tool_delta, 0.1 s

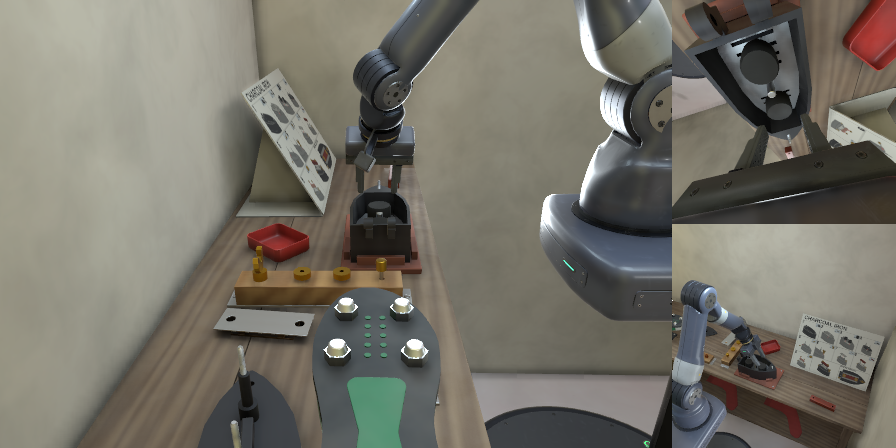R 65 297 847, 0 88 47, -100 -3 6, 49. Base. Camera 412, -1 40 92, 100 4 0

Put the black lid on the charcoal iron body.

R512508474489512502500 B500500500
